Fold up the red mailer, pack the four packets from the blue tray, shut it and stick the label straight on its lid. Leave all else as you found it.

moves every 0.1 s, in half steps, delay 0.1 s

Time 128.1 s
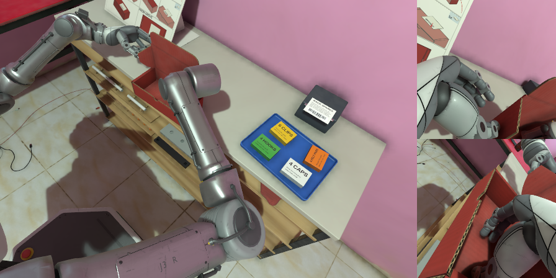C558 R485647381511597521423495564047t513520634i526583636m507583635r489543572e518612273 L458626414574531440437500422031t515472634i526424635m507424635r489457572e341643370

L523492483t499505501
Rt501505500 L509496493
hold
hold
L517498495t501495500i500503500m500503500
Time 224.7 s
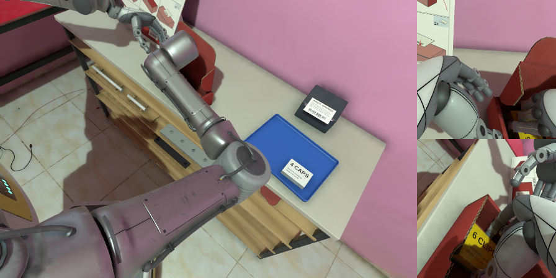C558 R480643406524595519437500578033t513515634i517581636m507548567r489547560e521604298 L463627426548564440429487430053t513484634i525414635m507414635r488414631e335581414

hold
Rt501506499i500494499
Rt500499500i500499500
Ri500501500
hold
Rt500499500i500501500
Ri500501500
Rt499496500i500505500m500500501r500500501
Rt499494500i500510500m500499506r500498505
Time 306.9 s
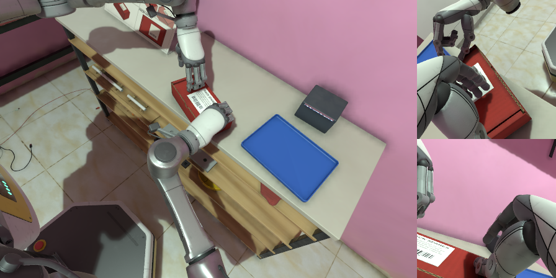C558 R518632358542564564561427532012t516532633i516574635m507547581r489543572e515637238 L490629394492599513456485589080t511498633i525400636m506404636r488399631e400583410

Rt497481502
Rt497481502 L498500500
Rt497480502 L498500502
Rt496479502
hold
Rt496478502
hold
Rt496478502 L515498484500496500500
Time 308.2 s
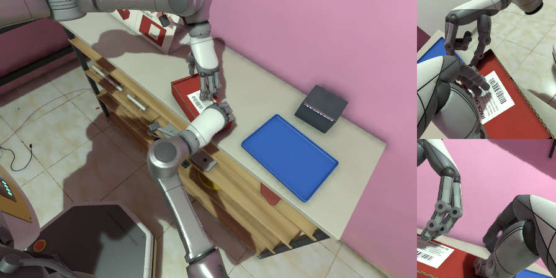C558 R518631358543564564560427532014t515530634i516574635m507547581r489543572e515637238 L501629385490599512451485586083t511498633i525400636m507399636r488399631e409582406

Rt496475501 L519506481
L512516488
Rt496474500 L505522493
L503520496
L498514502
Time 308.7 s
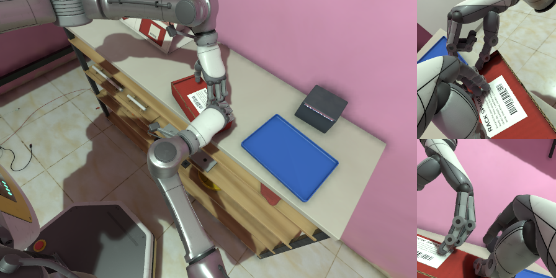C558 R518631358543564564560427532014t515530634i516574635m507547581r489543572e515637238 L505632381491599512449485585082t511498633i525400636m507400635r488399631e414584403

Rt496474501 L493512509502498502500
Rt496474501 L485512520m499497501
L476512535
Rt496473501 L471512546
L466512553m499507502
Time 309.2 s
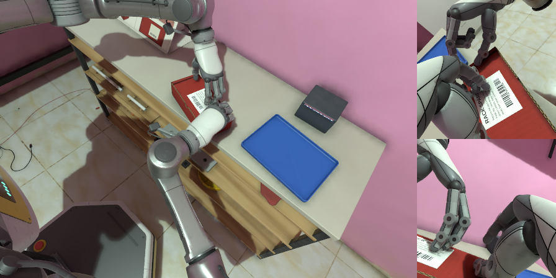C558 R518631358543563565560427532015t515530634i516574635m507547581r489543572e515637239 L503632385492599511449487585087t511498633i525400636m507391634r488399631e411584404

L468512550m499510503
L471512546m499517503
L476512535m499522503
Rt495472500 L485512520m499520502
L491500509m499518502
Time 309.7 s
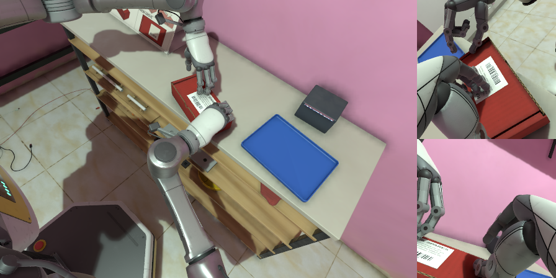C558 R518631358543563564560427532015t515530634i516574635m507547581r489543572e515637238 L497632395493599510449487585085t511498633i525400636m506394635r488399631e405585408

L489480506m499515501e499476506
L491474503m500507500
L496482499m501494499
Lm501489499
Rt496474501
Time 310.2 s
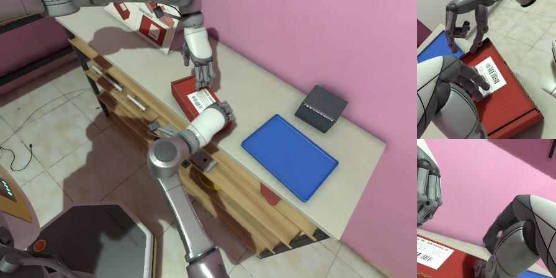C558 R518631358543564564560427532016t515528633i516574635m507547581r489543572e515637239 L496629396490599512449484585079t511498633i525400636m506407636r488399631e404581409

hold
Rt496475501 Lm500498500
hold
R498506500t495470500i500505500 L498494500
R496488499t494465499i500508500 L495478503
R490474497498498500500t494465499i500507500 L491464505
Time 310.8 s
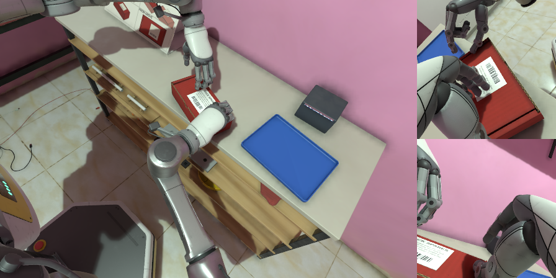C558 R518630358543564564560427532020t515525633i516576635m507547581r489543572e515637239 L495628396490599513449484585083t511498633i525400636m506400635r488399631e404581409

R481476493498498498500t495470498 L485460506
R469482489497496495500t497480498 L480462509500498498500
R451490486495492491500t498487498e499500504 L476464512498494498500
R440496483496492489500t499494499e495504503 L470466514498490498500
R444504485498494490500t500500499 L461468516496482497500
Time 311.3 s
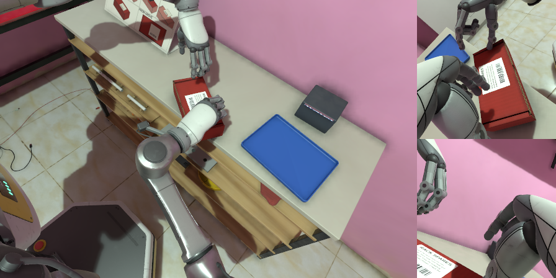C558 R510625355543564564556426537048t510500633i516582635m507547581r489543572e515637240 L491618398491599512446485583083t511498633i525400636m506400635r488399631e400576412

R453516489501498492500t501507500 L455470519495476495500
R465532493505500493500t502512500 L450472521495472493500
R478542499505500495500t502513499 L444474524495468493500
R495542507t502509499e493506495 L437476527493462493500
R510534514t501503500e502498500 L433480528493458493500
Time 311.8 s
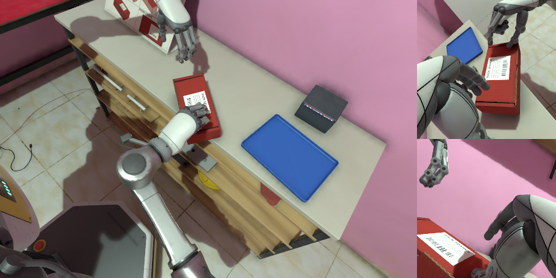C558 R501631353546560566550422536027t514521632i516582635m507547581r489543572e510642238 L478610404494600506426492567083t511498633i525400636m506399635r488399631e382575417

R519524519t499497502e505496505 L430482532493456491500
R521514519t499492503e507494507 L437484527493460491500
R524510518t497486504e509492509 L463492515495478495500
R528510518502502498500t497481504e511492510 L490498502498494500500
R531512519t496478504
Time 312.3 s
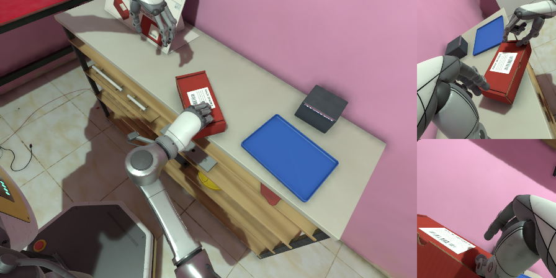C558 R505633357546560566550422536014t516534630i516582635m507547581r489543572e511640239 L464606410501600500409501541083t511498633i525400636m506399635r488399631e357575419

R532514517t496476504
R523514510t495473503
Rt495470503
Rt494467503
Rt494464503
Rt494462502
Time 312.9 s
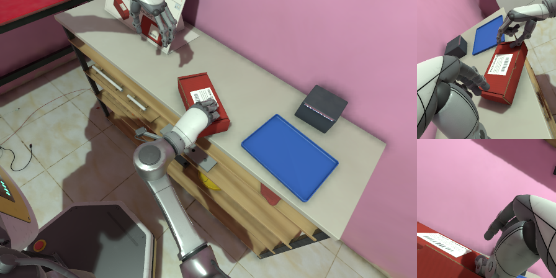C558 R508632360546559566551421535014t516534631i516582635m507547581r489543572e513639241 L464607410500600500409500542083t511498633i525400636m506399635r488399631e357575419

Rt494460501
Rt493458500 L504500499
R506520501498500500500t493457499
Rt493459499 L504500501
hold
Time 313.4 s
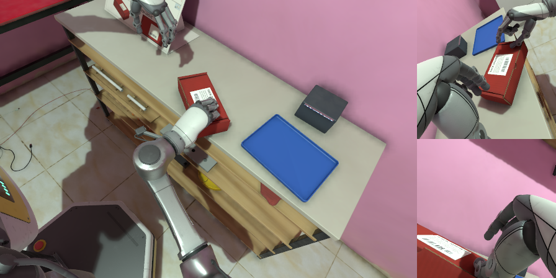C558 R509632360546559566551421535017t515531633i516582635m507547581r489543572e513639241 L464607410500600500409500542083t511498633i525400636m506399635r488399631e358575419

R506524501t494461499 L502500498
Rt494463499
Rt494464499
R501522496t494459497i500507500
R488518484t493456497i500511500
R476510472t493455497i500511500
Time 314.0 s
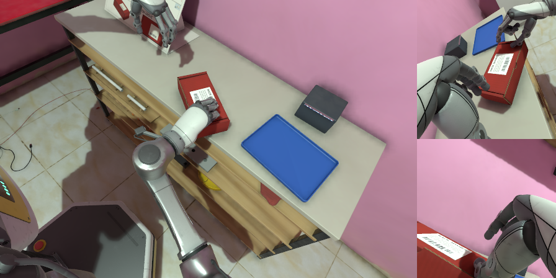C558 R508631359546560566551422536020t515530632i516585635m507547581r489543572e513639241 L464607410500600500409500542083t511498633i525400636m506399635r488399631e358575419

R475504466t493458498e493506481
R479498464498498502500t494462498
R487488464493496503500t495469497
R494474461493496505500t498486497
R493460452491494509500t501504501e520478477
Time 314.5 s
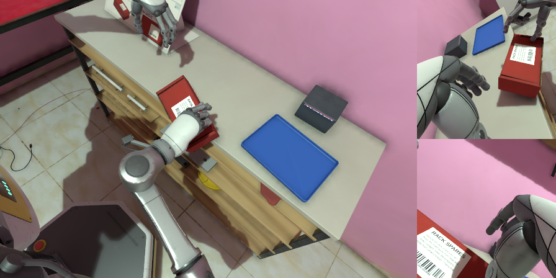C558 R502629350543563565552424539062t509492630i516593635m507547581r489543572e512640236 L465607410500600500409500542083t511498633i525400636m506399635r488399631e358575419

R495456451486494510500t502512503e530472476
R501458456486492510500t502513503
R499464467489492508500t502512502e493502483
R501478480493496505500e399578483
R502490488498500502500e391584487
